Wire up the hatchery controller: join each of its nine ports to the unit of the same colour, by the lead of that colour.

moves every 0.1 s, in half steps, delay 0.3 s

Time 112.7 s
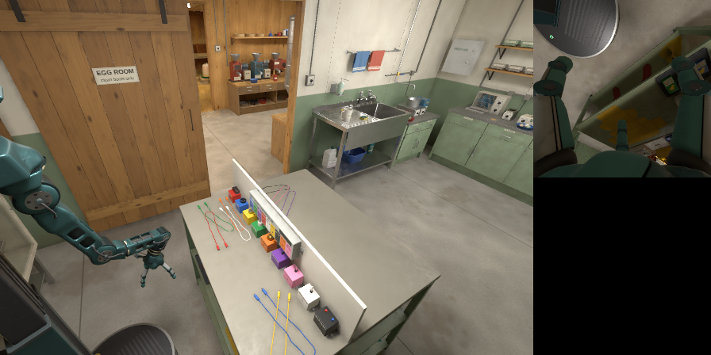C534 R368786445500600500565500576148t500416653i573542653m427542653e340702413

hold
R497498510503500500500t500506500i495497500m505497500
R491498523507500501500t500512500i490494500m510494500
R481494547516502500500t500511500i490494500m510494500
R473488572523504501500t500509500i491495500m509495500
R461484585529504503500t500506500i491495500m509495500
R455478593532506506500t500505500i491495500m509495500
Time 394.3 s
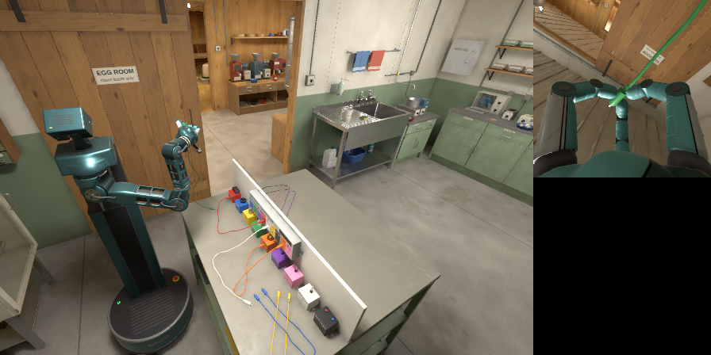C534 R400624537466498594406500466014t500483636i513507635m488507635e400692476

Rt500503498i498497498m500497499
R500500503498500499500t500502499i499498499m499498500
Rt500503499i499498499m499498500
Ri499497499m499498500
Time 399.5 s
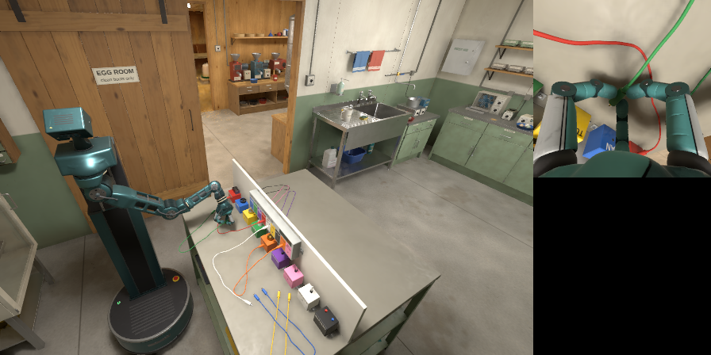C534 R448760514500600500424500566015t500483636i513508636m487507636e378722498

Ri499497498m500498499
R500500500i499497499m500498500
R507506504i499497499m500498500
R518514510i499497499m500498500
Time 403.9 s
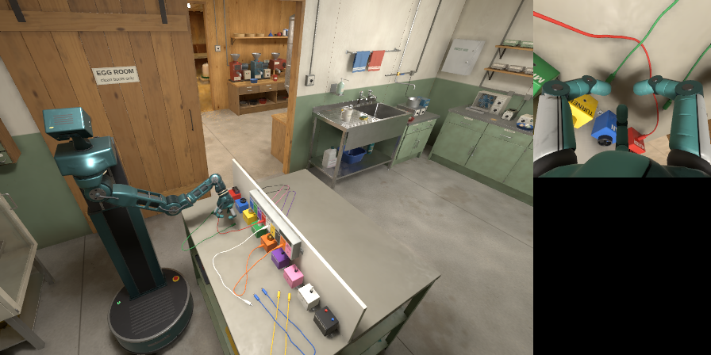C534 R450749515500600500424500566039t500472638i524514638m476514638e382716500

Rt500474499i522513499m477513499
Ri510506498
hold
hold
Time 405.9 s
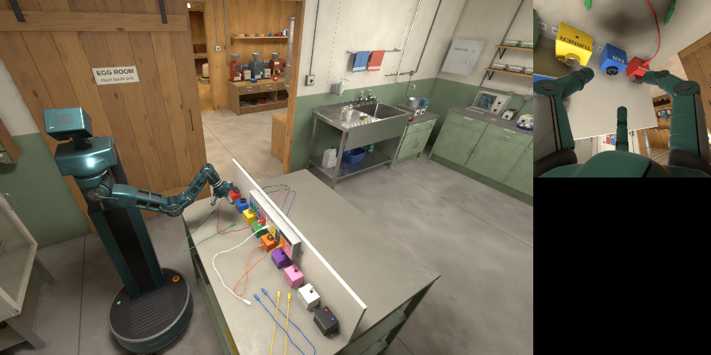C534 R451720532521578559445460573073t500448652i535520652m463521653e386714495

R501452530534514494500t500512500i496498500m509495500
R499450528534514494500t500512500i496497500m505497500
R499450528535516493500t500512500i497498500m503498500
R501452530535516493500t500503499i494496498m506496498
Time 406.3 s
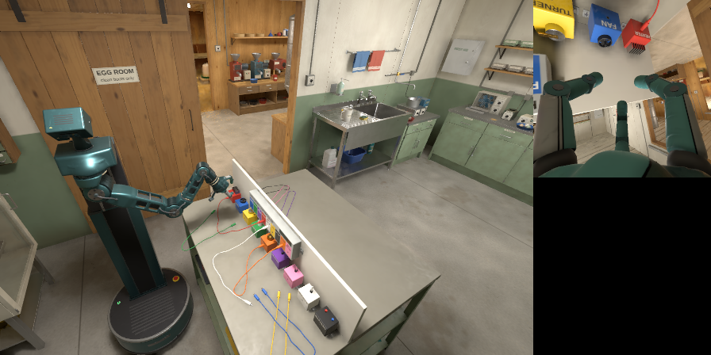C534 R452709539532560573452444567044t500463652i523513653m476514653e385715494

R501452530534516494500t500513494i480489490m519489490
R500452531534516494500t500503500i500500501m499500500
R500452531535516493500t500509497i492495496m508495495
R500452531535516493500t500495503i510506505m490506505
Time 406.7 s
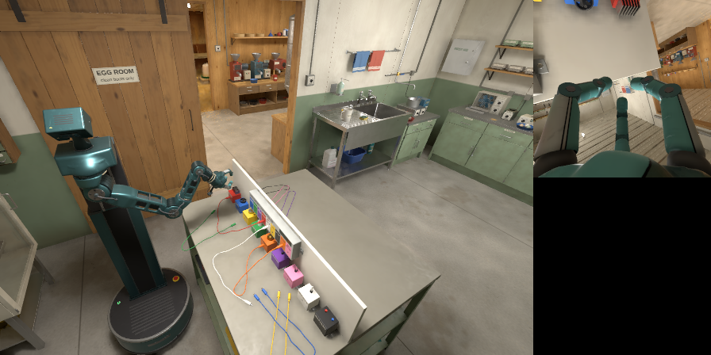C534 R452698545543539581456430557028t500474652i518510651m483510652e383717495

R501454530534514494500t500497502i507504503m493504503
R501458527531514495500
R502468520522512495500t500500501
R501478514515508497500
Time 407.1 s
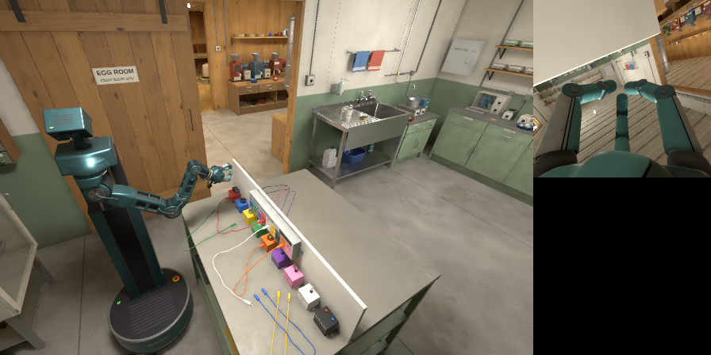C534 R453687552554516582459419543018t500479651i514508650m486508650e381719498

R499488507
hold
R500498500
hold
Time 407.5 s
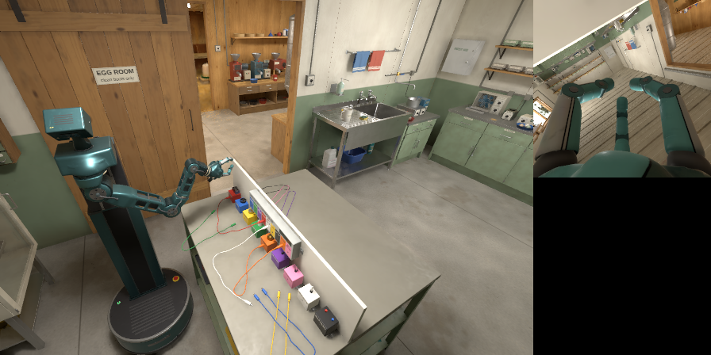C534 R453680556560503580460415533027t500478652i519511653m481511652e379719500

R500500500
B507500500
B520500500
B535500500
B547500500
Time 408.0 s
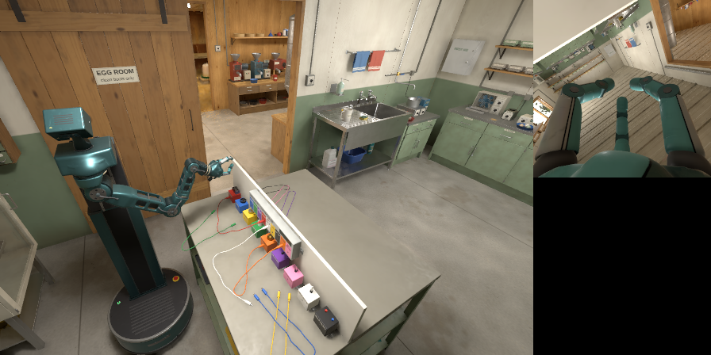C534 R453680556560503580460415533027t500478653i519511653m481511652e380719499

B556500500
B561500499
B562500499
B559500499
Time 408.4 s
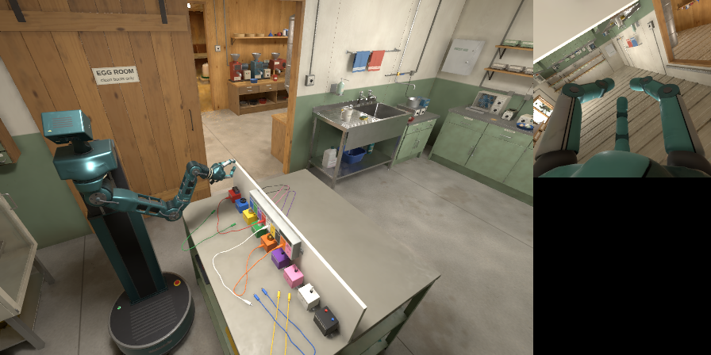C534 R459680546560503580460415534027t500478653i519511653m481511652e385719489

B552500500
B542500500
B529500500
B514500500
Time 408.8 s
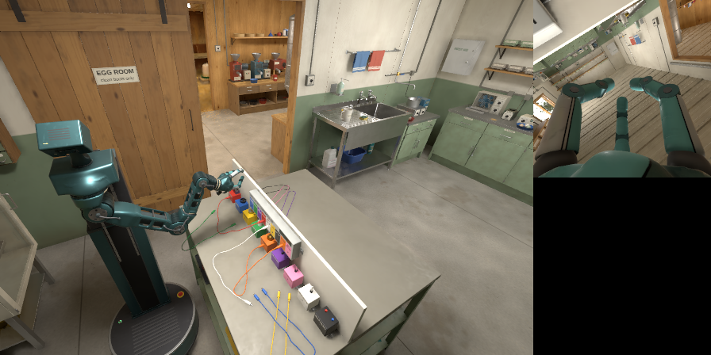C534 R473680519561503580460415533027t500478653i519511653m481511652e401719461

hold
hold
hold
hold
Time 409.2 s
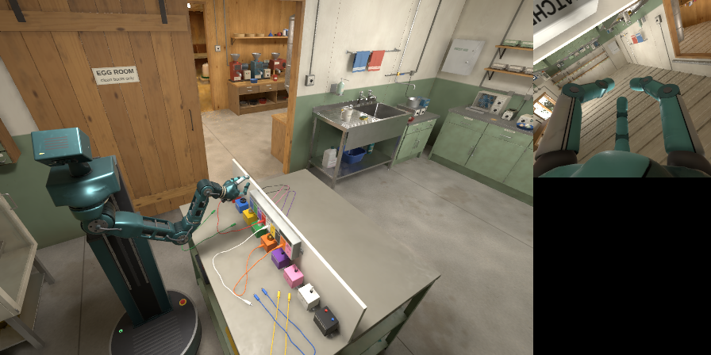C534 R479680509560503580460414533027t500478653i519511653m481511652e404719454

hold
hold
hold
hold
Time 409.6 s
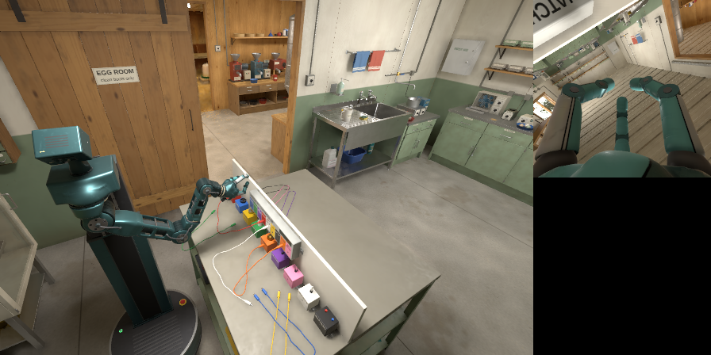C534 R478680511561503580460415533027t500478653i519511653m481511652e404719455

hold
hold
R497508497502502504500
R491518498505504510500
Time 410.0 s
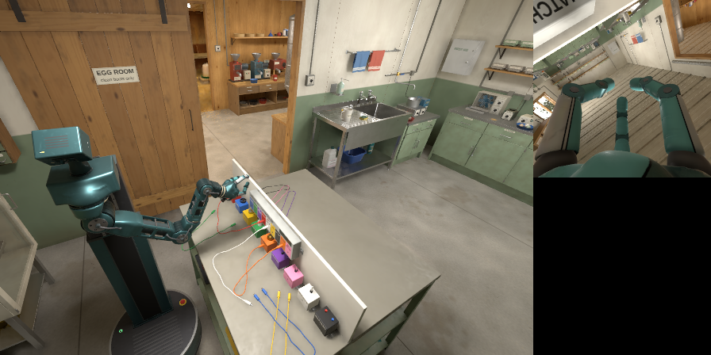C534 R478680511561503580460415533027t500478653i519511653m481511652e404719455

R483532499509508518500
R479544497513512524500
R476552498515514529500
R475556495517514530500
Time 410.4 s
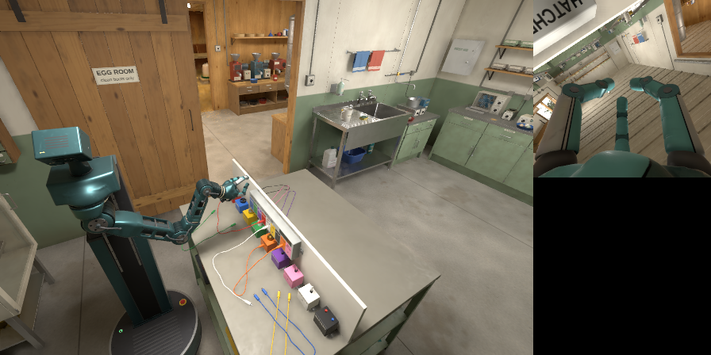C534 R477683510562504578465412532027t500478653i519511653m481511652e402721454

R475556495515514531500
R474556496515514531500
R474554496515514531500
R474556496517514533500
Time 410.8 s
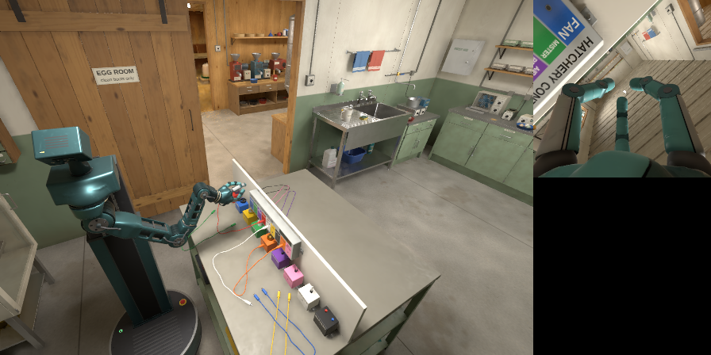C534 R472694509569509572487404524027t500478653i519511653m481511652e397727454

R475556495517514533500
R475556495517514530500
R475554495517514530500
R474554496515514531500
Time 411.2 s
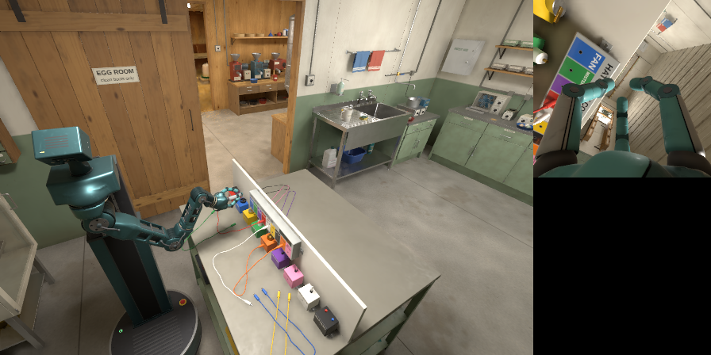C534 R467706508573518566513402513027t500478653i519511653m481511652e392732452

R474556496515514531500
R475556495515514531500
R475556495517514530500
R475556495517514530500
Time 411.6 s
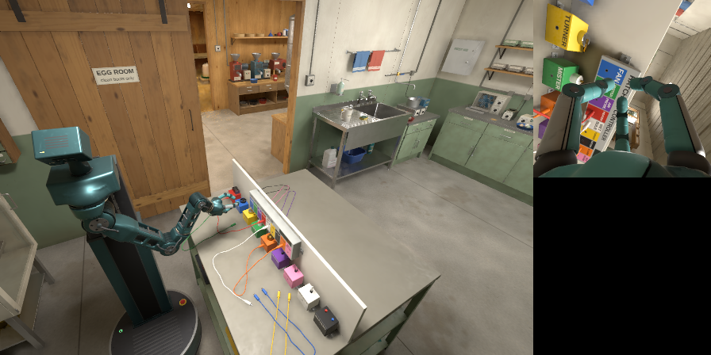C534 R462718507575527561535406499027t500478653i519511653m481511652e387736449

R475556495515514531500
R477554493517514533500
R475554495517514533500
R475556495515514531500
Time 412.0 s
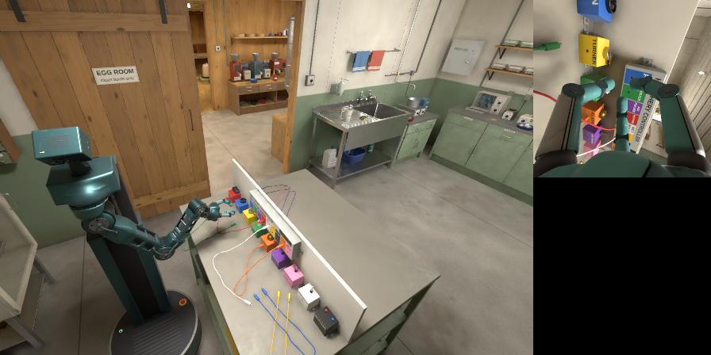C534 R457729506574536557552416485027t500478653i519511653m481511652e382740447

R475556495517514530500
R475556495517514530500
R475552495515512529500
R480548496514512527500
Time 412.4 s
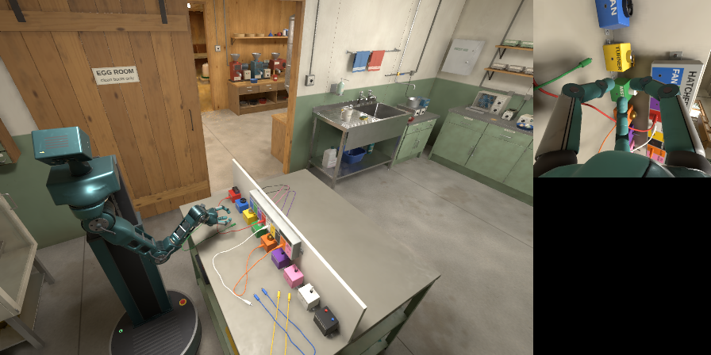C534 R452741505570547554568433470027t500478653i519511653m481511652e378743443

R485538495512510520500
R490524497507506514500
R494510498503502508500
hold
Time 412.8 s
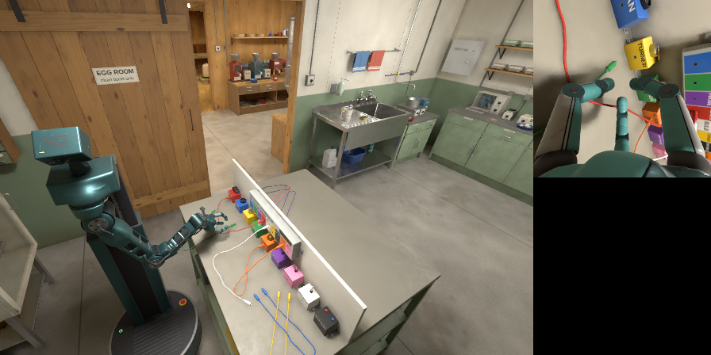C534 R446754504564556553577455455027t500478653i519511653m481511652e371746439

R500502500
hold
hold
hold
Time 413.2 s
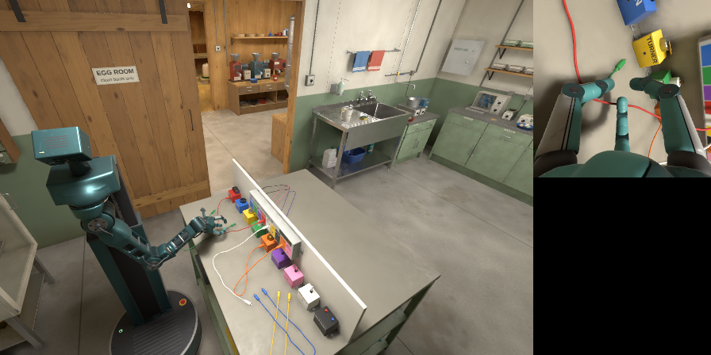C534 R445756503562558553578460453027t500478653i519511653m481511652e371746438

R508502509
R517504520
R528510535
R536516544
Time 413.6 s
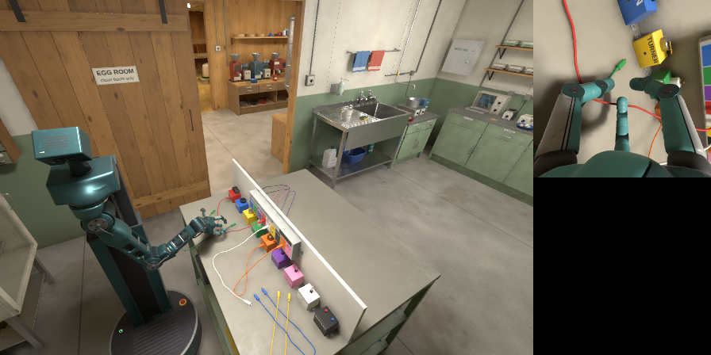C534 R446757504562558553578459453027t500478653i519511653m481511652e371746438

R539518547500500497500
R536518541
R527520531
R518520518
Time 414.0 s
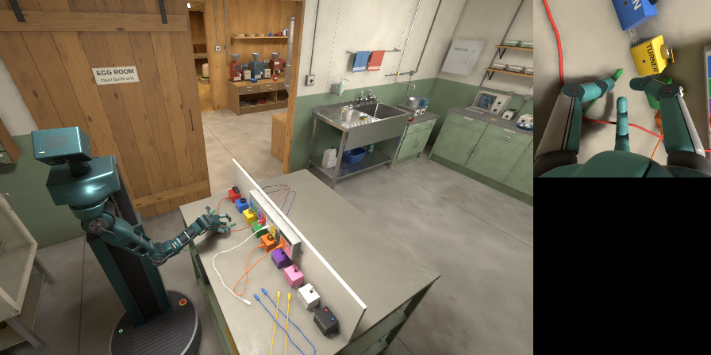C534 R453759512562557553578459453027t500478653i519511653m481511652e377743443

R509516511
R505512504
R500512500
R500514500t500503500i497498500m502499500
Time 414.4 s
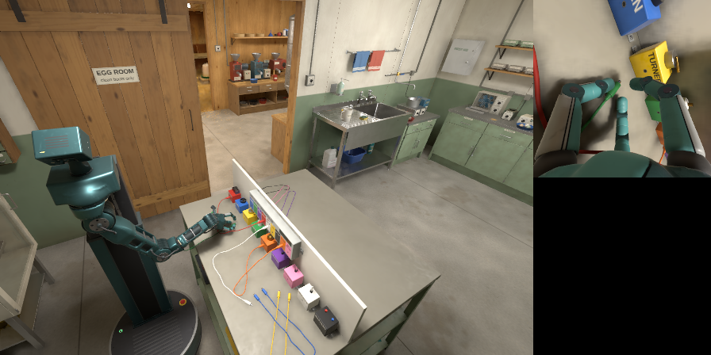C534 R457763517563557553578459453027t500478653i519511653m481511652e380741446

R500512500t500509500i492496500m507496500
R498508499t500504500i497498499m503498500
R498508499t500503499i495497498m505497499
R500508500t500503499i495497498m504498499
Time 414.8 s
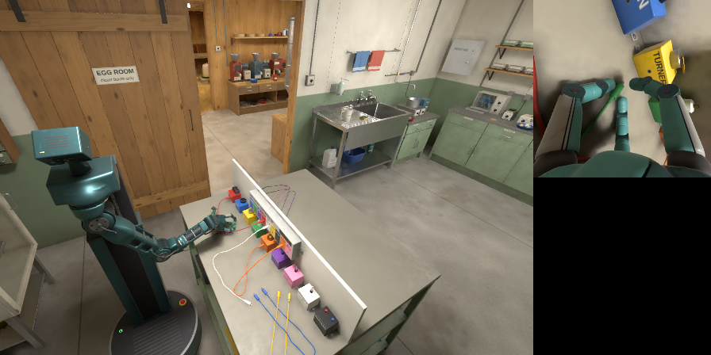C534 R457766518563557553578458453021t500482652i516510653m483510652e380741446

Rt500503499m504498498
hold
R500504500
R500502500
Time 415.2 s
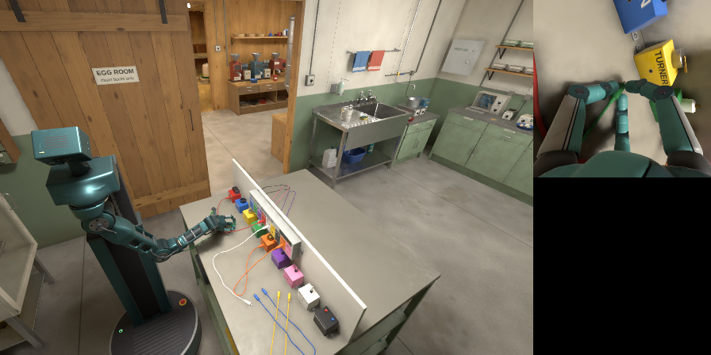C534 R457766518563556553578458453011t500486652i511506651m487508652e380741446

hold
R500500500
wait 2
R500498500
R500496500
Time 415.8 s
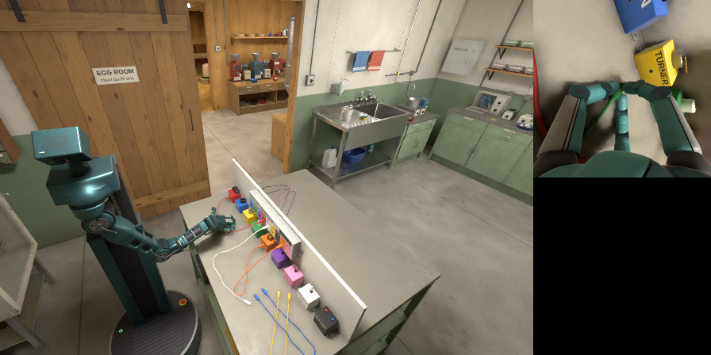C534 R457766518563557553578458453010t500486652i509505651m487508651e380741446

R500492500
R500490500
R500486500
R500484500
R500480500
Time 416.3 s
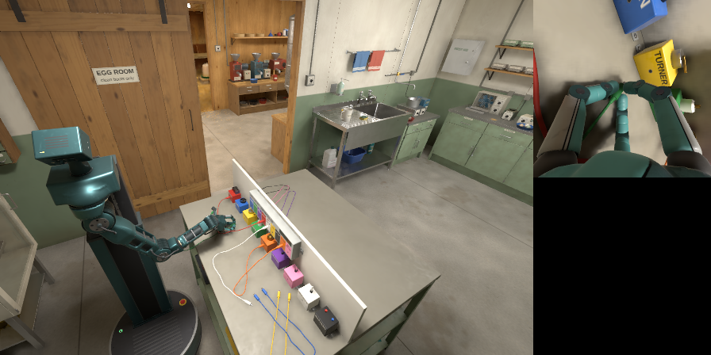C534 R457765518563557553578459453010t500486652i509505651m487508651e380741446

R500478500
R501466498m502498499
R503452500
R511446499500506500500
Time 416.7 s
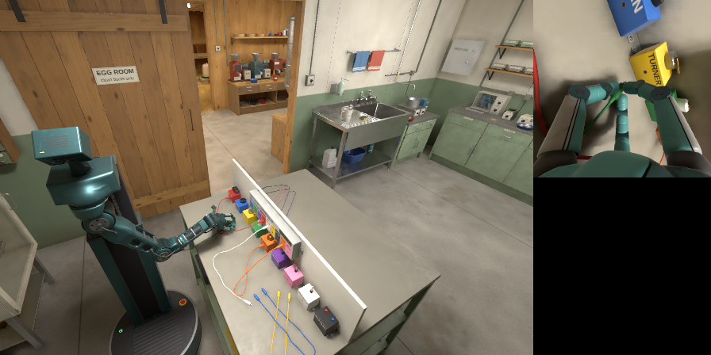C534 R457762518563557553578459453010t500486652i509505651m487508651e381741446

R523450498500512500500
R538458498500518500500
R549470497502524501500
R545482496500522500500
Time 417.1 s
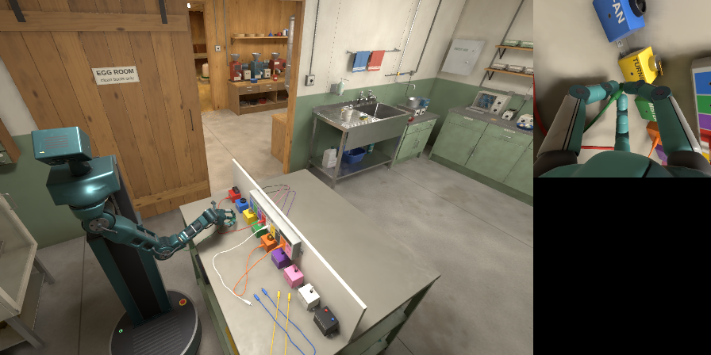C534 R459752517564557551576458451010t500486652i509505651m487508651e384738448

R532490496500516500500
R515494497500508500500
R506496500
hold
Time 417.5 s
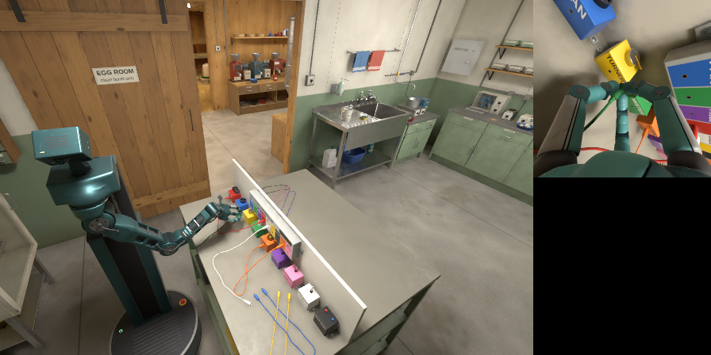C534 R468747517571557541569459440010t500486652i509505651m487508651e389734451

hold
hold
R506502502
R515504507
R525506514
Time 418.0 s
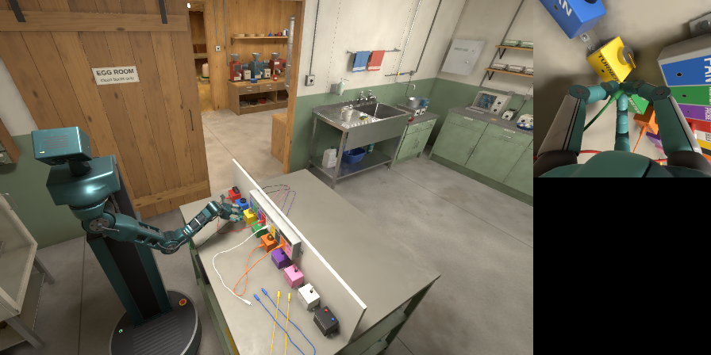C534 R470746516572557540567459438010t500486652i509505651m487508651e389734452

R531508516
R531510516500502500500
R524510512
R513510509
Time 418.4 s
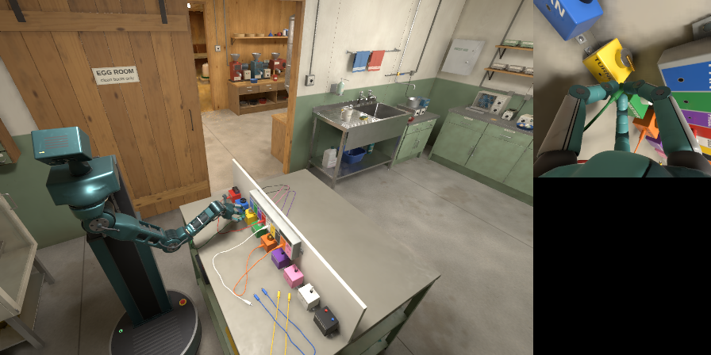C534 R474747519572557540567459438010t500486652i509505651m487508651e392731453

R506508505
R503506503
R502506501
R500508500
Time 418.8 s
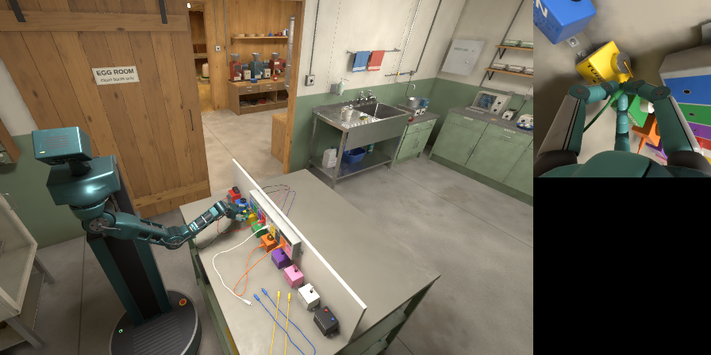C534 R478750521572557539567459438010t500486652i509505651m487508651e394729455

R498510499
hold
hold
hold
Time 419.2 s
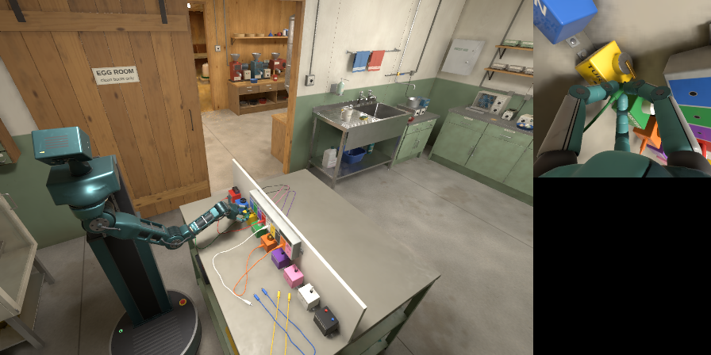C534 R478751521572557539567459438010t500486652i509505651m487508651e394729455

Rm502499500
R497508497t500501500m501500500
R495512496t500499500m499500500
R494514495t500498500i501501500m498501500
R491516495
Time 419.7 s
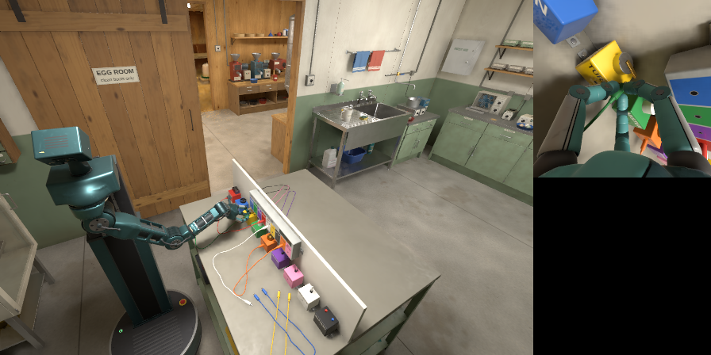C534 R478751521572557539566459438010t500486651i509505651m487508652e394729455

R491518495
hold
hold
Rm501499500
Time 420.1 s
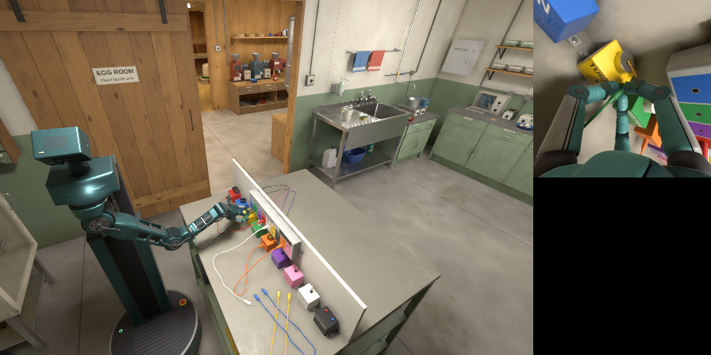C534 R477752521572557540566459438012t500485651i511506651m486508651e393730454

hold
Ri497498498
Ri496498498
hold
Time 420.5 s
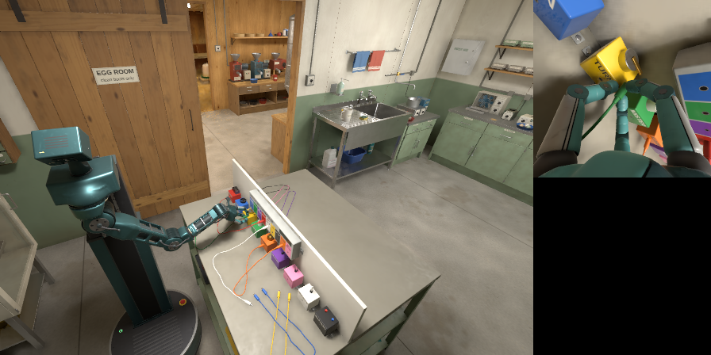C534 R477753520572557539566459438015t500484651i513508652m486508652e392731454

Ri496497498
Rt500500501i501500501m501499501
Rt500503501i502501501m503498501
R500502500
Rt500504500
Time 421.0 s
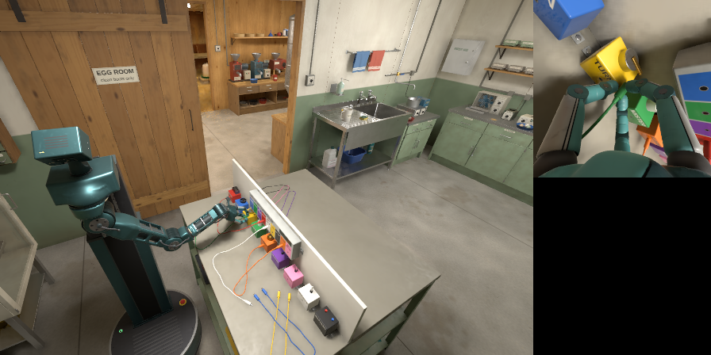C534 R477753520572557539567459438015t500484651i513507651m486508652e392731454

Rt500505500m500500499
R500498500t500501500m502499499
R501496498t500506497i491495496m510494495
R500492497t500512493i484491491m518490490
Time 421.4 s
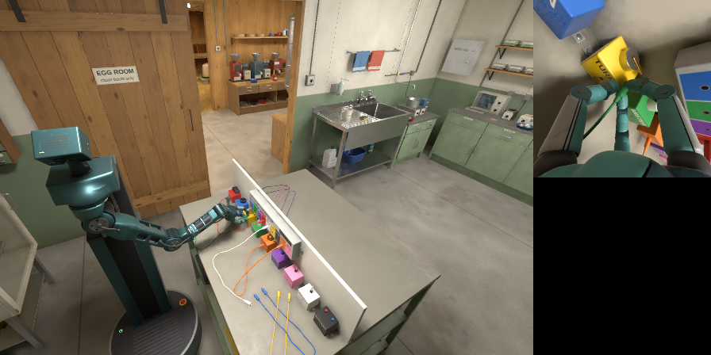C534 R476753520572557539567459438014t500487653i515509652m487507653e392731454

R493490496t500516490i480488487m521488486
R481488492t500512493i484491491m517490490
R470486485t500509495i488493493m514492492
R463492479
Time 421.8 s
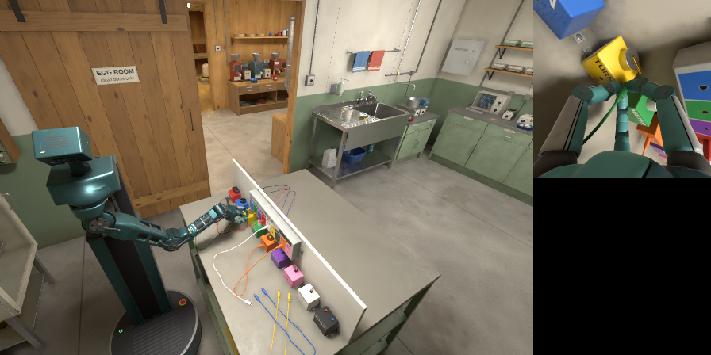C534 R476752520572557539567459438009t500489652i513507652m489506652e392731453

R461498478
R473500485
hold
hold
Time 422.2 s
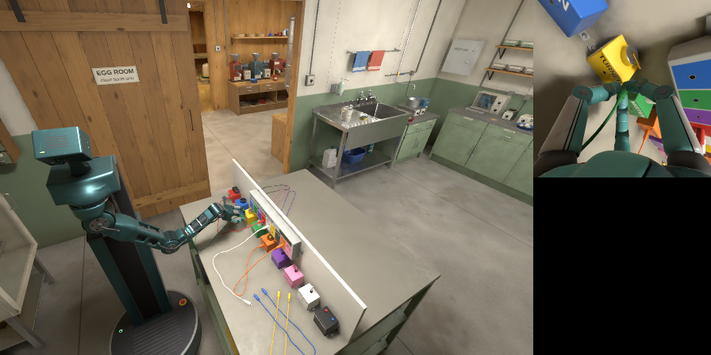C534 R469750516572557539567459438009t500489651i513507651m489506652e387736450

hold
hold
hold
R501474496501500498500t500512494i484491491m517491490
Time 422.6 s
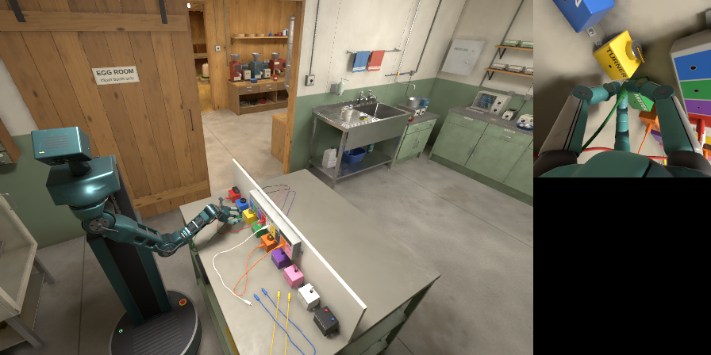C534 R467750515572557539567459438009t500489651i513507651m489506652e386736450

R501444493t500519489i476486483m526486482
R503418487503500497500t500521487i473485480m528484478
R504408480504500493500i473485480m528484478
R507418461505500488500t500521487
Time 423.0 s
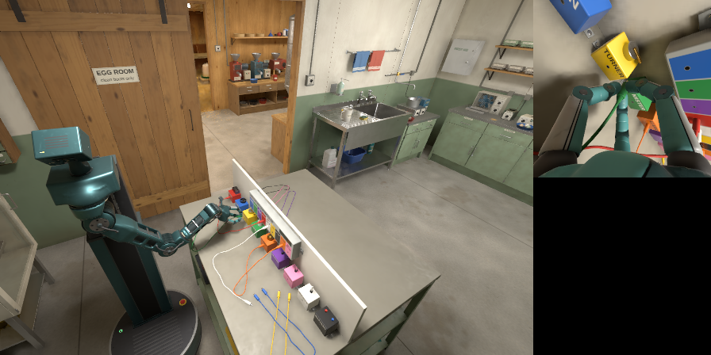C534 R467744514572556540566459438008t500490651i512507651m490506652e387735450

R510438445509500484500
R514474431513500479500t500522486i471484478m530483477
R517510425512500476500
R515548436510500479500
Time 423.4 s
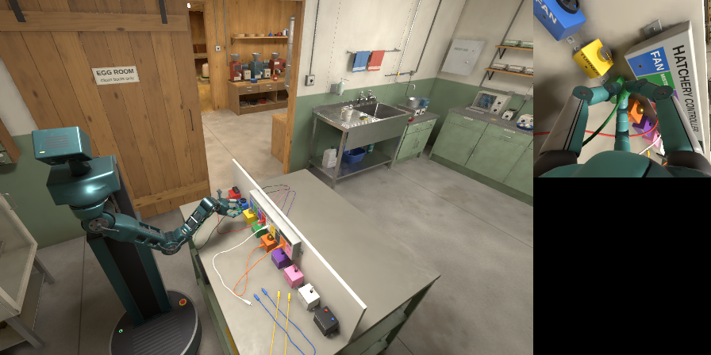C534 R469727507577549542563456436007t500490651i512507651m490506652e391734448

R511576457507500485500t500520487i473485480m528484479
R508594475505500491500
R506596487
R510588495501500498500
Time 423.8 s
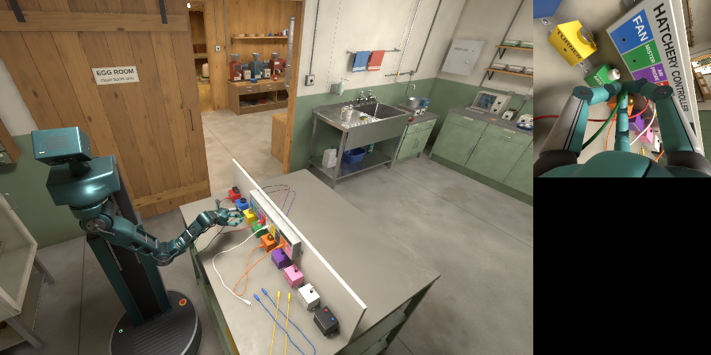C534 R472735494582534546557453433007t500490651i512507651m490506652e382742438

R514576502
R516564506
R516554509t500521487m528484478
R515540510
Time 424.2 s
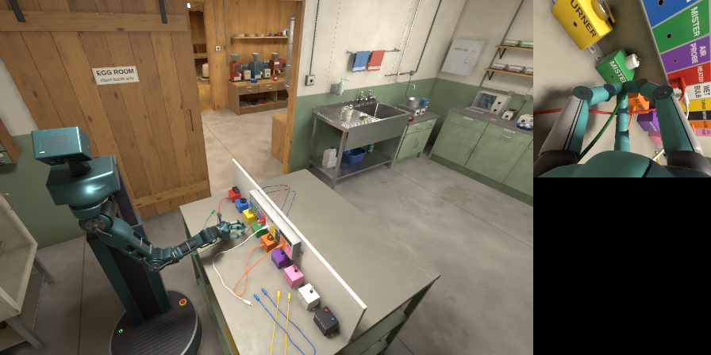C534 R475754493583532546556453432007t500490651i512507651m490506652e376745435

R512526508500502500500
R507512504
R502504501500500500500
hold
